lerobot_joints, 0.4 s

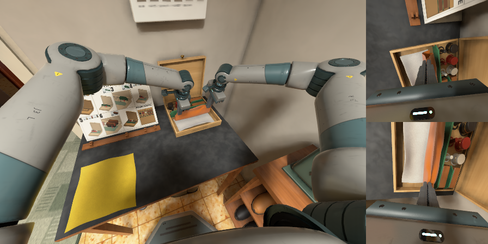R joints 99 47 -109 96 -99 63 -46, 715 -303 97, 32 4 -95, 94 14 32, 3. L joints 103 -4 -116 78 89 -66 2, 687 -108 98, 32 4 -95, 94 14 33, 3. Torso joints 607. Head -11 46. Camera 135 -18 593, 68 -14 -72, -20 -98 0
{"right_j1.pos": 98.7, "right_j2.pos": 47.1, "right_j3.pos": -108.9, "right_j4.pos": 96.2, "right_j5.pos": -99.2, "right_j6.pos": 63.0, "right_j7.pos": -46.1, "right_grip.pos": 2, "left_j1.pos": 102.9, "left_j2.pos": -3.9, "left_j3.pos": -115.6, "left_j4.pos": 78.1, "left_j5.pos": 88.5, "left_j6.pos": -66.2, "left_j7.pos": 1.6, "left_grip.pos": 2, "t1.pos": 607.0, "pan.pos": -11.5, "tilt.pos": 45.8}

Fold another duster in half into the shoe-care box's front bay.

{"right_j1.pos": 93.4, "right_j2.pos": 55.8, "right_j3.pos": -109.9, "right_j4.pos": 112.2, "right_j5.pos": -124.9, "right_j6.pos": 54.6, "right_j7.pos": -27.8, "right_grip.pos": 0, "left_j1.pos": 104.5, "left_j2.pos": -7.7, "left_j3.pos": -123.1, "left_j4.pos": 91.7, "left_j5.pos": 70.5, "left_j6.pos": -65.6, "left_j7.pos": 26.2, "left_grip.pos": 0, "t1.pos": 606.9, "pan.pos": -11.6, "tilt.pos": 45.8}
